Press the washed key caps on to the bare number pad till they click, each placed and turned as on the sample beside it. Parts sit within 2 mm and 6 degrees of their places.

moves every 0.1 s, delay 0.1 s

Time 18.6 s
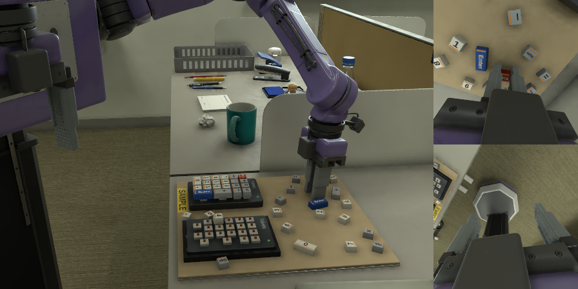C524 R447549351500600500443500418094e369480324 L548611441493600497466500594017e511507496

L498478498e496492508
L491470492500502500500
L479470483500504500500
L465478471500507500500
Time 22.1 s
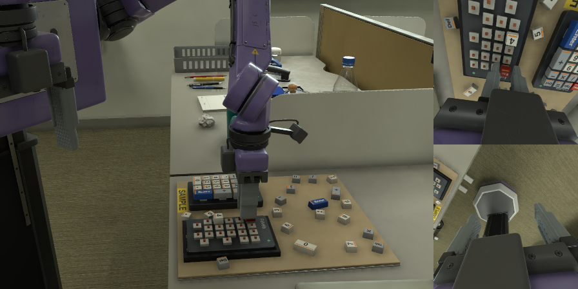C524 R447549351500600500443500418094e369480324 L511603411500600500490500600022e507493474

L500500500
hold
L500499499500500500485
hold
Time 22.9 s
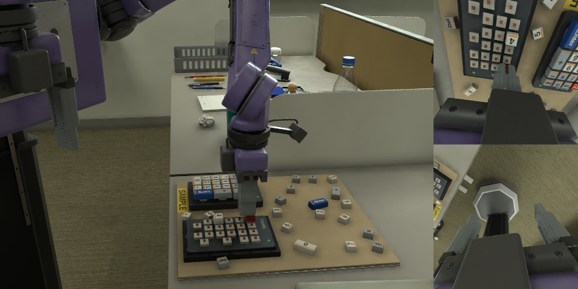C524 R447549351500600500443500418094e369480324 L511603410500600500490500600004e507493474

L500506500
L500506500
L500507500
L500509500
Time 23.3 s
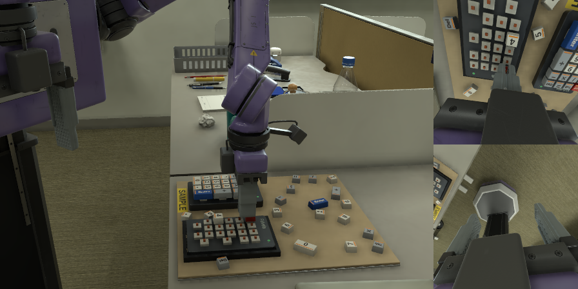C524 R447549352500600500443500418094e369480324 L511603410500600500490500600004e507494474

L500510501
L500510501
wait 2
L500501501500500502500
L501493502e501500510
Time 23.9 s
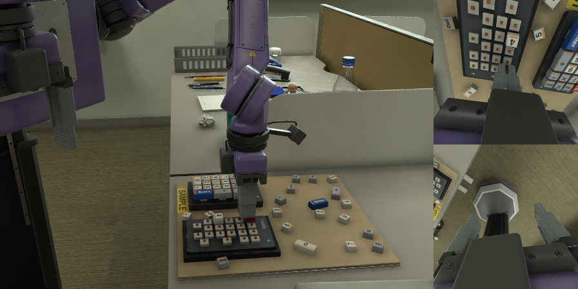C524 R447549352500600500443500418094e369480324 L511604410501600500490500600004e507494474

L507490512500502503500
L516489525500504503522
L527494543499507504500
L537500557500509504500
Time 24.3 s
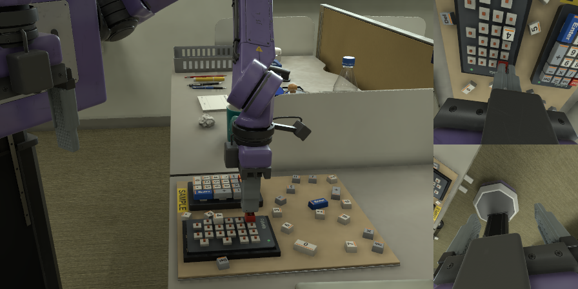C524 R447549351500600500443500418094e369480324 L514601415498600500493500600025e508494483

L544508566500510504500e501521562
L545513568500511503500e498524558
L537514558500509502500e497523546
L526511543501507502500e496516531
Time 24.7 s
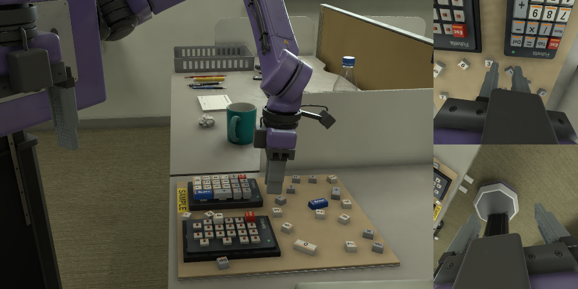C524 R447549351500600500443500418094e369480324 L529603436493600500504501600026e508502503

L515506524501504501500
hold
hold
hold
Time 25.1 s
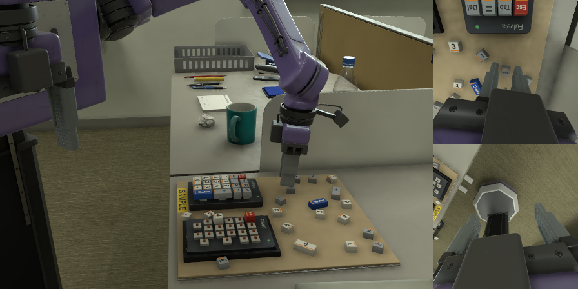C524 R447549351500600500443500418094e369480324 L534606444492600500509500600026e508504506

hold
L501509501500498500500
L502517501500497499500
L502520501
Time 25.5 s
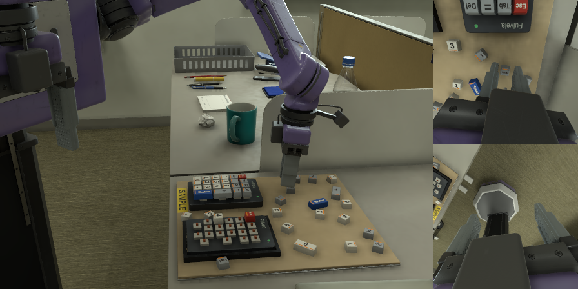C524 R447549352500600500443500418094e369480324 L534608444492600500508500600026e508505506

L502516500
hold
L500504500500500500500
L500502500500500500489
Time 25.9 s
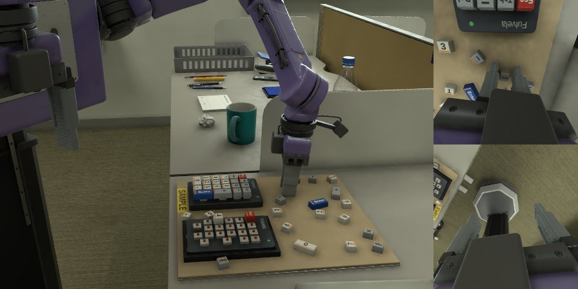C524 R447549351500600500443500418094e369480324 L535612444493600500507500600026e509506504

hold
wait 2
L500500500
L500490500
L499479499
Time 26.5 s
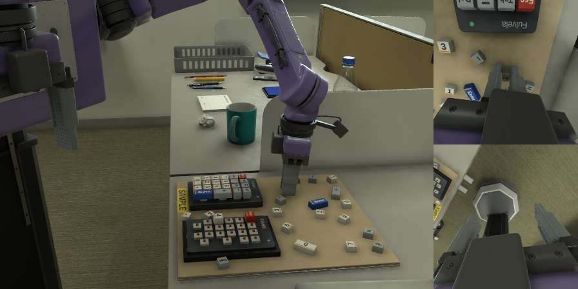C524 R447549351500600500443500418094e369480324 L535612444493600500507500600017e509506504

L493470491500499500500
L484470481500497500500
L473477467500495500500
L464486456500494501500e503484470
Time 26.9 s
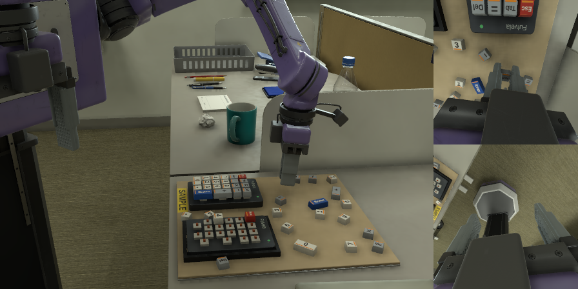C524 R447549352500600500443500418094e369480324 L532603441493600500505500600017e507500503

L458493449500493501500e504486460
L456498446500493501500e504488454
L457499447500493500500e502489451
L460500451500494500500
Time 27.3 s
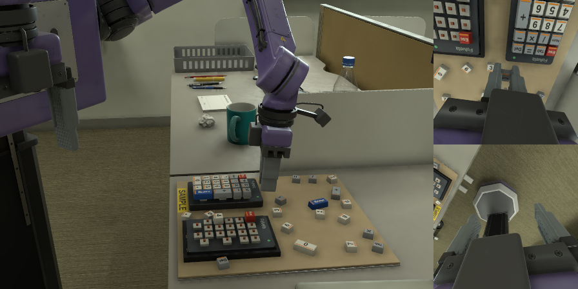C524 R447549351500600500443500418094e369480324 L519600424492600500497500600017e508496489

L467501460500495500500
L475502469499496500500
L485502482
L493501491
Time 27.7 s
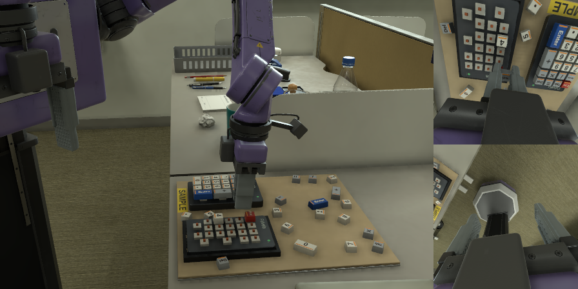C524 R447549351500600500443500418094e369480324 L508600411493600500491500600017e507494477

L498500498
hold
hold
L500504500500499500500
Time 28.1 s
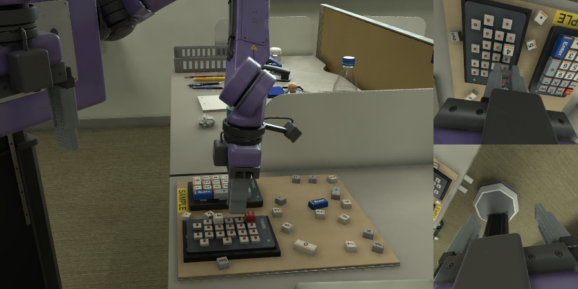C524 R447549351500600500443500418094e369480324 L506601410492600499491500600017e507494476

L500509500
L501512500
L501511500
L500508500
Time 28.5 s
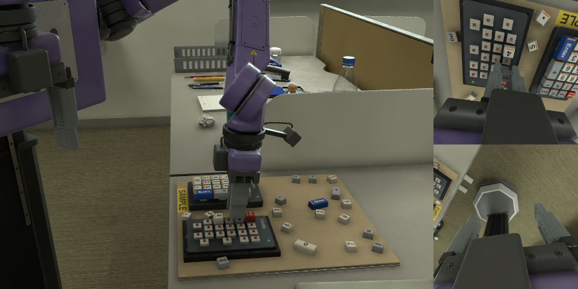C524 R447549351500600500443500418094e369480324 L507604410492600499490500599017e508495475

L500505500
L500503500
L500502500500500500505
hold
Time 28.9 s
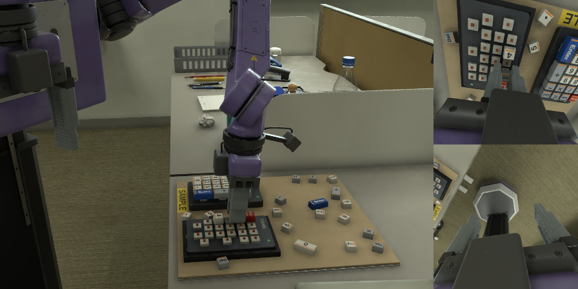C524 R447549351500600500443500418094e369480324 L507605410492600499490500599017e508496474

L500500500
hold
L500499500
L500495500501500496500
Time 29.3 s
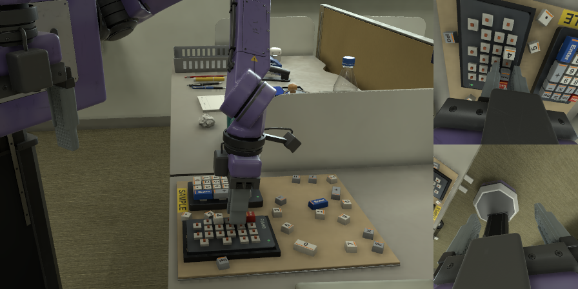C524 R447549351500600500443500418094e369480324 L507605410492600499490500599022e508496474

L500490500501500492500
L500490500501500492500
hold
hold
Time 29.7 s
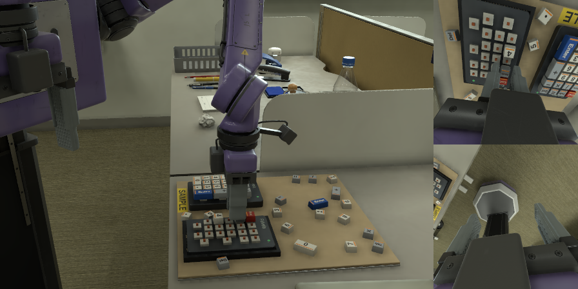C524 R447549351500600500443500418094e369480324 L506602410500600500490500599022e506491473

hold
hold
hold
L500500500500500500485
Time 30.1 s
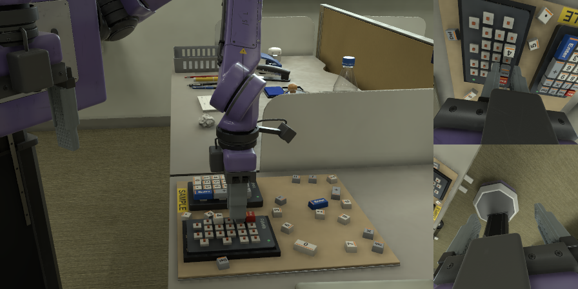C524 R447549351500600500443500418094e369480324 L507603410500600500490500599022e506491472

hold
hold
hold
L500501500
L499504500
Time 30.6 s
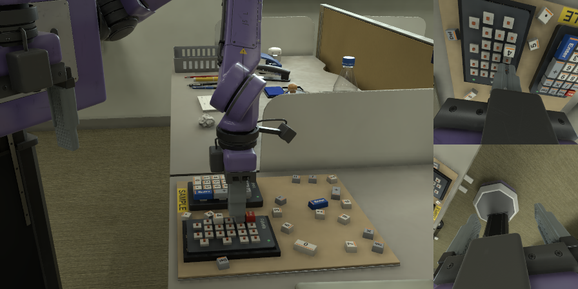C524 R447549351500600500443500418094e369480324 L507603410500600500490500599004e506491472

L499506500
L500507500
L500507500
L500509500
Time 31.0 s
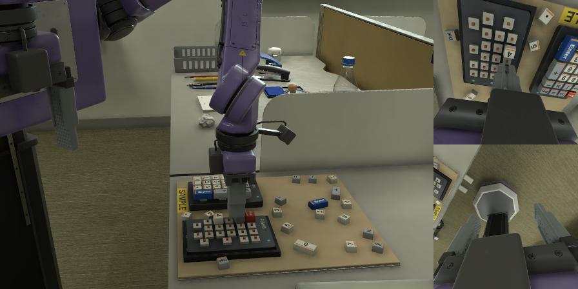C524 R447549352500600500443500418094e369480324 L507603410500600500490500599004e506492472

L500510500e504508499
L500510500e504508499
hold
hold
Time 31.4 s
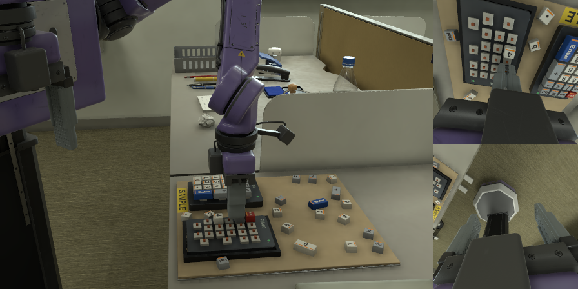C524 R447549352500600500443500418094e369480324 L507604410501600500490500599004e506492472

hold
L500501500
L502493500500500502500
L512490497500501503500
L526489493499502503522
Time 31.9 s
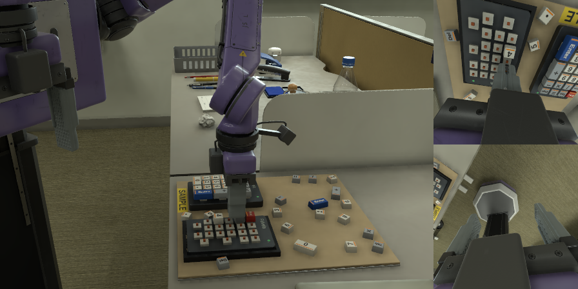C524 R447549351500600500443500418094e369480324 L508602410499600500490500600004e506492473

L544494487500504503500
L558499484500505503500
L569505480500506503500
L573508479499506503500e511541481
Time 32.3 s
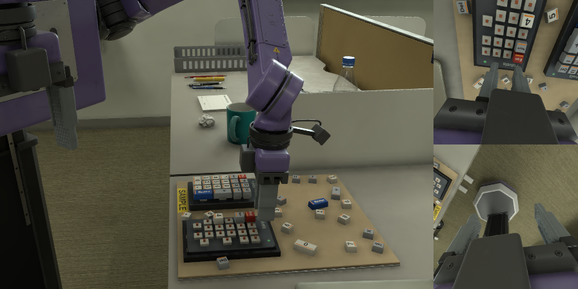C524 R447549351500600500443500418094e369480324 L524601405495600501495499600026e509500472

L571510479499506502500e508545475
L566510481499506502500
L554509484499505501500
L541507488
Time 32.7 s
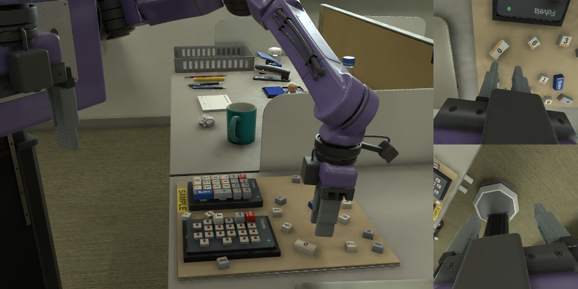C524 R447549352500600500443500418094e369480324 L547605398492600500502500600026e511515462

L524504492500502500500
hold
L503500498
hold
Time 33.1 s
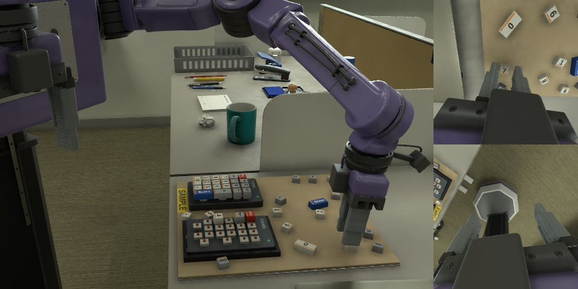C524 R447549351500600500443500418094e369480324 L553606396491600501504500600026e510520458

hold
hold
L500509500500498499500
L500516500499497499500
L500520500
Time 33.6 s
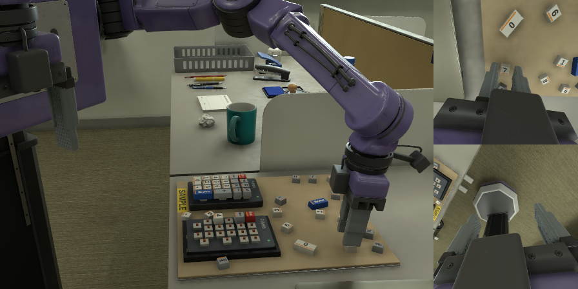C524 R447549351500600500443500418094e369480324 L553608396492600500502500600026e510521457

L501516500
hold
L500504500500500500488
hold
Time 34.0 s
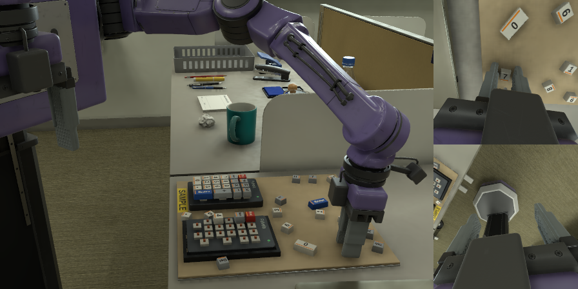C524 R447549351500600500443500418094e369480324 L553612396493600500501500600017e510523457

L500499500
L500490500
L499479500500498500500
L494470502500490500500
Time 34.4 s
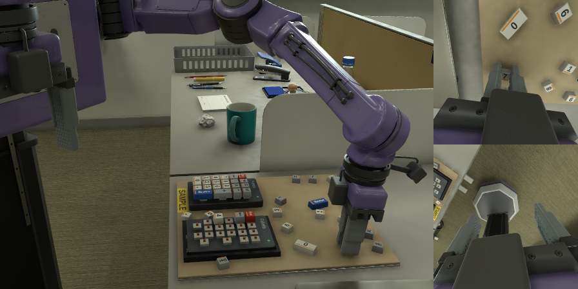C524 R447549351500600500443500418094e369480324 L553609396492600500501500600017e510521457

L488470503500478500500
L480477506500462500500
L475485507500450500500e499465520
L470493509500441501500
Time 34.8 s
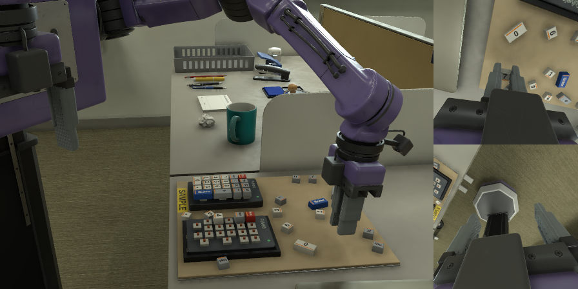C524 R447549351500600500443500418094e369480324 L548601397494600497466501594017e510510463

L468497510500438501500
L467499510500436501500
L466499510500436501500
L467500510500435501500
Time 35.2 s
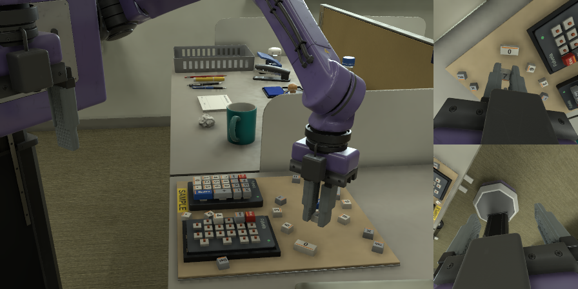C524 R447549352500600500443500418094e369480324 L537600400497600493412501548017e507497466

L467500510500435501500
L467500510500435500500
L467500510501435500500
L467500510501435500500
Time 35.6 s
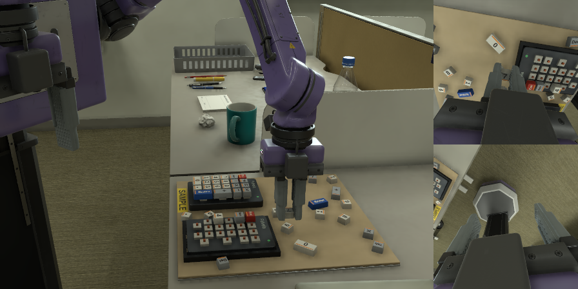C524 R447549352500600500443500418094e369480324 L526600404502600492403500475017e497484459

L467500510500436501500e461475469
L468500510500436500500e460479469
L468500510500436500500
L469500509500439500500
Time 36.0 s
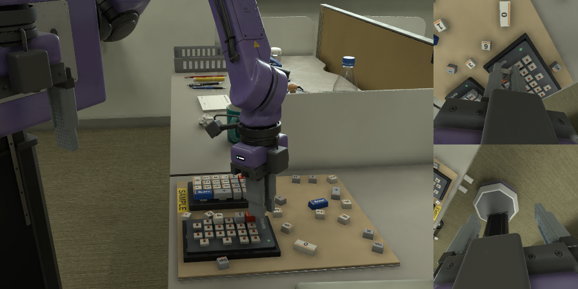C524 R447549351500600500443500418094e369480324 L515600407507600496446500416017e483476448

L471501508500443500500
L476501507500453500500
L482502505500465500500
L490501503500479500500
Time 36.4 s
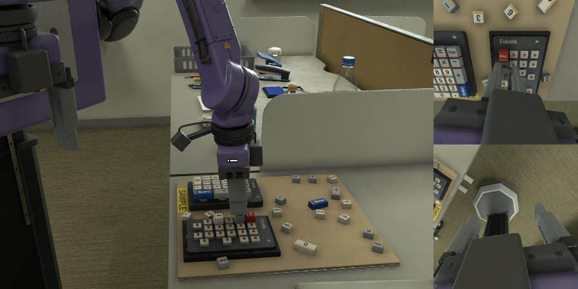C524 R447549351500600500443500418094e369480324 L506600410508600500501500400017e471474440

hold
hold
L500500500500500501500
hold
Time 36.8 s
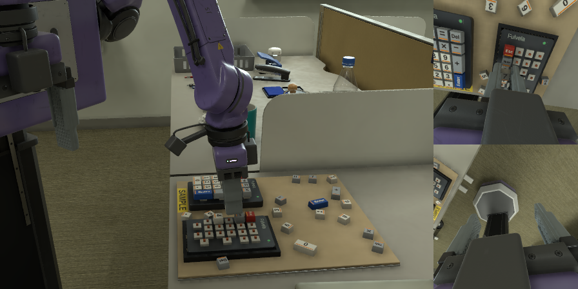C524 R447549351500600500443500418094e369480324 L505600410508600501510500400017e470474439

hold
hold
L499505500
L498509500499501500500
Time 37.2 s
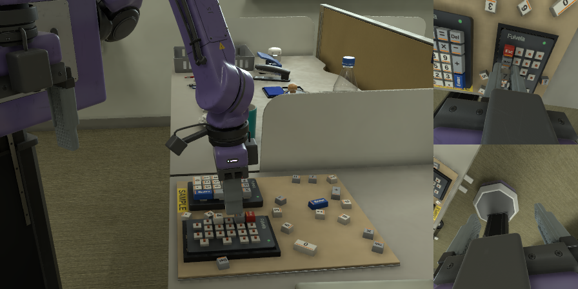C524 R447549351500600500443500418094e369480324 L505601410507600501510500400017e470474439

L498512500
L499510500
L499508500
L500506500
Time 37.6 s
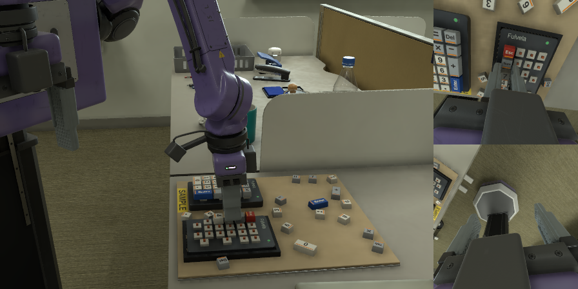C524 R447549351500600500443500418094e369480324 L505604410507600500509500400017e472476438

hold
L500501500500500500505
hold
hold
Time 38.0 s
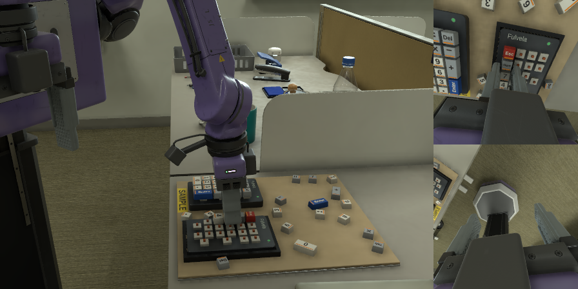C524 R447549351500600500443500418094e369480324 L505605410507600500509500400022e472476438

hold
L500499500
L500495500500500504500
L500491500499500508500
L500491500
hold
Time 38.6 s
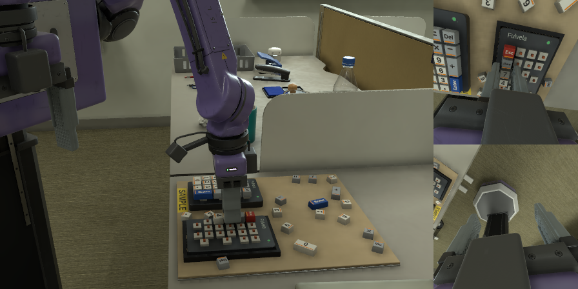C524 R447549351500600500443500418094e369480324 L505603410502600500509500400022e475475441

hold
hold
L500499500500500500485
hold
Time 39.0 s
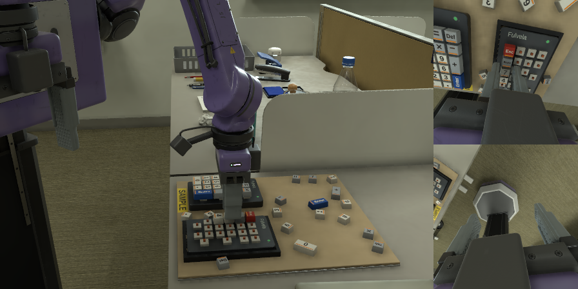C524 R447549351500600500443500418094e369480324 L505603410500600500509500400022e476475442

hold
hold
L500501500
L500503500
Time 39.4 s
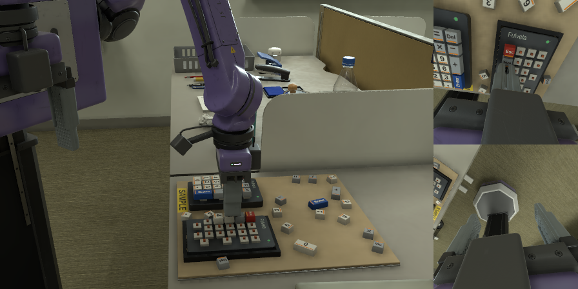C524 R447549351500600500443500418094e369480324 L505602410500600499509499400004e476475442

L500505500
L500506500
L500507500
L500509500
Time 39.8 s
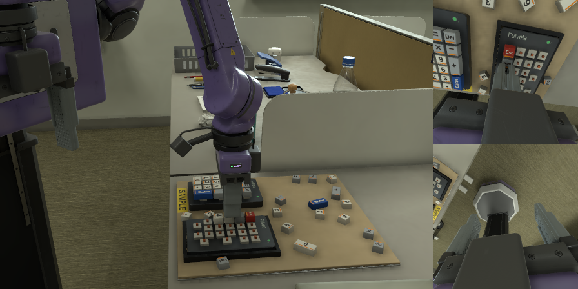C524 R447549352500600500443500418094e369480324 L505603410500600499509499400004e476476442

L500510500
L500510500
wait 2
L500501500501500500500
L504493500501496498500
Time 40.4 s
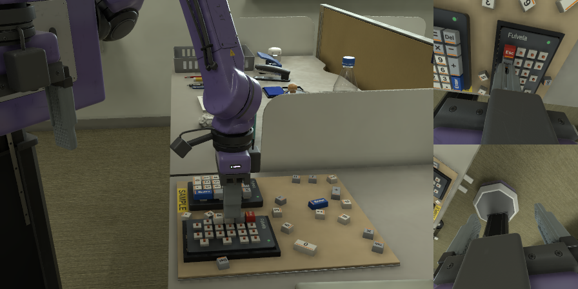C524 R447549352500600500443500418094e369480324 L505604410501600499509499400004e476476441

L526490501501479496500
L551490503501458494522
L569497504502442495500e514521488
L573505504502439496500e523531487
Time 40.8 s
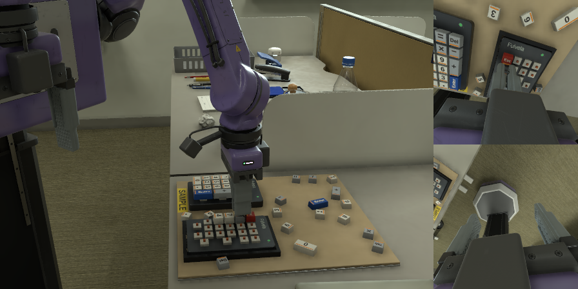C524 R447549351500600500443500418094e369480324 L514601410505600502536500407026e476478439

L554507503501455498500e520526491
L530505502e511515495
L509501501500492499500
hold
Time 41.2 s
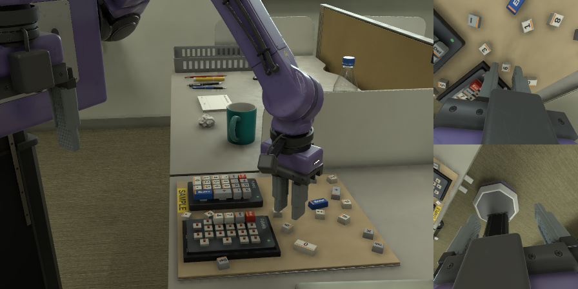C524 R448549351500600500443500418094e369480324 L531603411504600506575500434026e481485436

hold
hold
hold
hold
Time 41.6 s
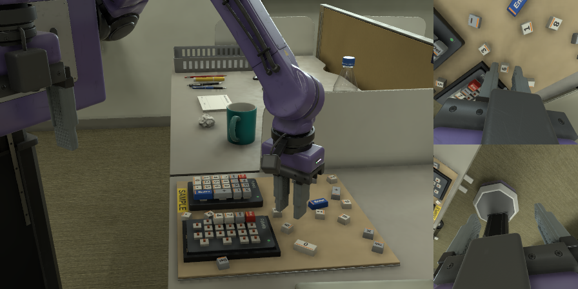C524 R447549351500600500443500418094e369480324 L531603411505600506576500434026e481485436

L500500500
hold
hold
hold
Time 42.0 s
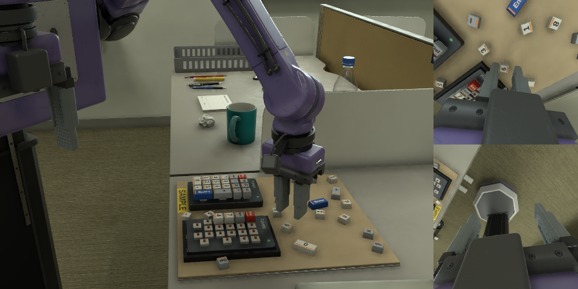C524 R447549351500600500443500418094e369480324 L531603411505600506575500434026e481485436

L499507500500497500500
L498515499500495500500e506509498
L498521499e510513498
L499522499e511514499
